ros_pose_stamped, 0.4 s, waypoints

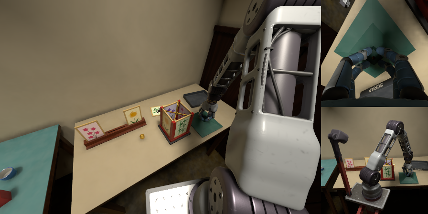R 731 -217 827, 1 -2 -100, 47 88 -1, 9, tips 18 -12 147, 18 12 147, -18 16 147, -18 -19 144. Base. Head -9 43. Camera 285 177 1403, 72 -12 -68, -16 -99 0
pose: {position: {x: 0.7314, y: -0.2173, z: 0.8271}, orientation: {x: 0.241, y: 0.970, z: -0.009, w: 0.009}}
gripper: {position: 0.0086}
thumb: {thumb_x: 0.0181, thumb_y: -0.0125, thumb_z: 0.1473}
index: {index_x: 0.0184, index_y: 0.0121, index_z: 0.1470}
middle: {middle_x: -0.0184, middle_y: 0.0159, middle_z: 0.1469}
ring: {ring_x: -0.0184, ring_y: -0.0191, ring_z: 0.1439}
base: {forward: 0.0000, left: 0.0000, turn_left: 0.000}
head: {pan: -0.164, tilt: 0.755}

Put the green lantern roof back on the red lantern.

pose: {position: {x: 0.7318, y: -0.2151, z: 0.8226}, orientation: {x: 0.237, y: 0.971, z: 0.001, w: 0.003}}
gripper: {position: 0.0000}
thumb: {thumb_x: 0.0183, thumb_y: -0.0045, thumb_z: 0.1424}
index: {index_x: 0.0184, index_y: 0.0012, index_z: 0.1406}
middle: {middle_x: -0.0184, middle_y: 0.0016, middle_z: 0.1406}
ring: {ring_x: -0.0184, ring_y: -0.0096, ring_z: 0.1419}
